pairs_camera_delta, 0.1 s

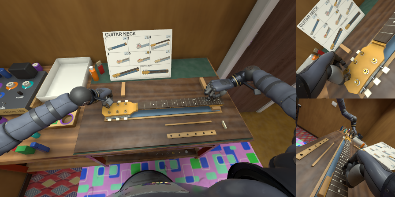R 326 4 692, -32 65 69, -94 -14 -30, 0, tips 21 44 80, 17 50 125, 6 43 75, -10 40 66, -22 39 60. L -207 28 684, 0 59 81, -24 78 -57, 9, tips 15 -30 124, 15 -65 125, 7 -44 73, -10 -40 65, -22 -39 58. Base. Head -9 54. Camera 1492, 0 -59 -81

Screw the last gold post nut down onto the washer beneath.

R: position x=+0 y=+1 z=+2 rotation rx=-0.1 ry=+0.1 rz=-0.1 grip=+1 thumb thumb_x=+0 thumb_y=+0 thumb_z=+0 index index_x=-2 index_y=+5 index_z=+1 middle middle_x=+0 middle_y=+0 middle_z=+0 ring ring_x=+0 ring_y=+0 ring_z=+0 little little_x=-1 little_y=+0 little_z=+0 | L: position x=+0 y=-1 z=+1 rotation rx=+0.0 ry=-16.0 rz=-21.1 grip=-1 thumb thumb_x=+0 thumb_y=+0 thumb_z=+0 index index_x=+0 index_y=+0 index_z=+0 middle middle_x=+0 middle_y=+0 middle_z=+0 ring ring_x=+0 ring_y=+0 ring_z=-1 little little_x=+0 little_y=+0 little_z=-1 | base forward=+0 left=+0 turn_left=+0.0
